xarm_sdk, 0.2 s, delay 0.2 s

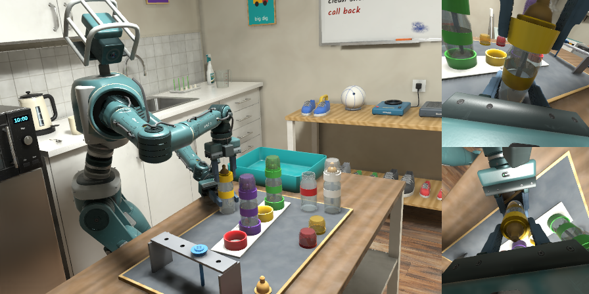R 361 -333 942, 0 -1 -100, 97 25 0, 53. L 362 -339 855, 19 -96 -20, -98 -20 1, 51. Base. Camera 51 -1553 1421, 23 93 -29, 96 -26 -8
right.set_servo_cartesian([361.4, -333.1, 941.8, -179.9, 0.6, 104.6])
right.set_gripper_position(408)
left.set_servo_cartesian([362.3, -339.3, 855.3, 176.1, -78.6, -74.8])
left.set_gripper_position(393)
base.move(0.0, 0.0, 0.0)

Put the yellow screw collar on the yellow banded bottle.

right.set_servo_cartesian([361.5, -333.4, 939.3, -180.1, 0.5, 80.8])
right.set_gripper_position(524)
left.set_servo_cartesian([362.2, -339.3, 855.4, 174.7, -78.8, -73.5])
left.set_gripper_position(357)
base.move(0.0, 0.2, 0.0)
